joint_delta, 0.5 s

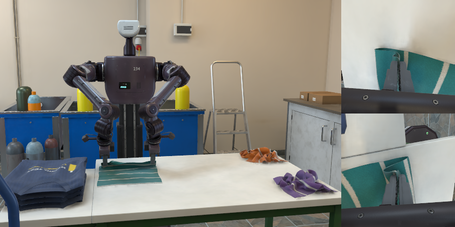R joints 91 13 -127 66 -72 35 50, 472 -144 840, -41 0 -91, -91 0 41, 3. L joints 90 4 -129 60 -70 39 54, 474 85 839, -42 0 -91, 91 0 -42, 3. Torso joints 758. Base. Camera 2176 -100 1349, -97 16 -16, 16 99 0

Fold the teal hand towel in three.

R476458474418495544460501 L474452459409495553460501 B500500500
